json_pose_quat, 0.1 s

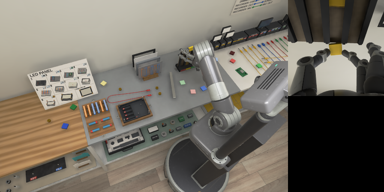R 629 -337 223, 96 -28 7, 28 96 1, 35, tips 0 -30 176, 30 100 173, 0 29 178, -30 100 173. Base. Camera -49 676 1334, 43 -33 -84, -62 -79 0
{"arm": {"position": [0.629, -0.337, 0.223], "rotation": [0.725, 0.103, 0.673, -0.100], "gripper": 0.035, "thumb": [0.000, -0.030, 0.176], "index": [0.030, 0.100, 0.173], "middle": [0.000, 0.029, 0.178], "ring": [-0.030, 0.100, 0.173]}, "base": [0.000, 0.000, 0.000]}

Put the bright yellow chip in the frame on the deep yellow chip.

{"arm": {"position": [0.629, -0.336, 0.222], "rotation": [0.727, 0.117, 0.671, -0.081], "gripper": 0.021, "thumb": [0.000, -0.024, 0.175], "middle": [0.000, 0.020, 0.176]}}
